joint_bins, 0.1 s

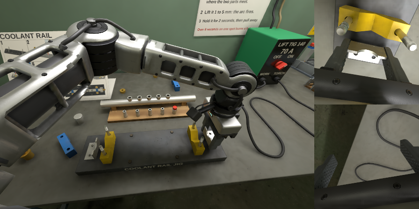R joints 127 73 -103 116 -75 105 -102, 361 -330 216, 8 -5 -100, 56 83 0, 110. L joints 98 -1 -102 87 -81 79 -164, 386 -81 51, 0 0 -100, 94 34 0, 56. Torso joints 323. Base. Head 14 42. Camera 121 21 402, 71 18 -68, 25 -97 0

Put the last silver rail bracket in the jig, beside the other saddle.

128 128 128 128 128 128 128 255 127 128 127 128 127 127 128 105 128 128 128 128 128 128
